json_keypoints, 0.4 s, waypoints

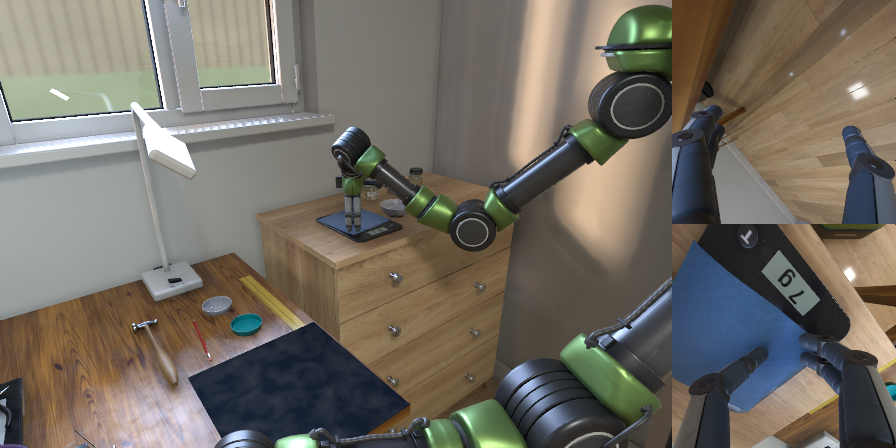R 635 -392 899, -1 0 -100, -10 100 0, 34, tips 0 -26 146, 12 25 147, -12 25 147. L 688 443 699, 45 16 -88, -89 4 -45, 126, tips 0 75 145, 12 -74 147, -12 -74 147. Camera 495 679 1324, 16 -92 -37, -99 -16 -3
{"right": {"points": [635.9, -392.9, 1019.2, 637.8, -419.3, 899.0, 632.5, -365.6, 899.3], "thumb": [0.0, -26.2, 145.5], "index": [11.5, 24.9, 146.9], "middle": [-11.5, 24.9, 146.9]}, "left": {"points": [634.0, 423.0, 804.5, 622.6, 445.5, 666.3, 753.0, 439.8, 731.8], "thumb": [0.0, 75.2, 145.4], "index": [11.5, -74.1, 146.5], "middle": [-11.5, -74.1, 146.5]}}

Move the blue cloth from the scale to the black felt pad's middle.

{"right": {"points": [635.1, -392.9, 1012.3, 637.0, -419.6, 892.2, 631.7, -365.5, 892.5], "thumb": [0.0, -26.1, 145.9], "index": [11.5, 25.2, 147.0], "middle": [-11.5, 25.2, 147.0]}, "left": {"points": [633.9, 422.9, 804.3, 622.6, 445.5, 666.1, 753.0, 439.7, 731.8]}}
